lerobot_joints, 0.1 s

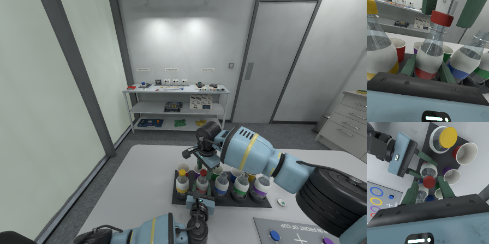R joints 102 2 -84 66 -102 92 -73, 544 26 190, 2 -1 -100, 69 72 0, 50. L joints 50 13 -72 92 -47 -70 -94, 549 28 92, 98 3 -18, 3 -100 -1, 52. Torso joints 455. Base. Camera 172 23 646, 84 22 -49, 25 -97 0
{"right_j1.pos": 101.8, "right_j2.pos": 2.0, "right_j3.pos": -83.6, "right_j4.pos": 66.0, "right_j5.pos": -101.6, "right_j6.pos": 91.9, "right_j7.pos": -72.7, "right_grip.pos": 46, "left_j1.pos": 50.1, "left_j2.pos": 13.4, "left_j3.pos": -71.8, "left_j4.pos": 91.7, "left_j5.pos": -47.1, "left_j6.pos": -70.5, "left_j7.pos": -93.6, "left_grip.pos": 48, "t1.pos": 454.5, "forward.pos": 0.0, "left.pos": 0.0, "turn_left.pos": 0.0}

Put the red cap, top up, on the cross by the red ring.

{"right_j1.pos": 100.0, "right_j2.pos": 2.6, "right_j3.pos": -81.2, "right_j4.pos": 70.3, "right_j5.pos": -108.1, "right_j6.pos": 93.1, "right_j7.pos": -44.0, "right_grip.pos": 46, "left_j1.pos": 50.3, "left_j2.pos": 13.4, "left_j3.pos": -71.8, "left_j4.pos": 91.5, "left_j5.pos": -47.5, "left_j6.pos": -70.4, "left_j7.pos": -93.4, "left_grip.pos": 43, "t1.pos": 453.6, "forward.pos": 0.0, "left.pos": -0.1, "turn_left.pos": 0.0}
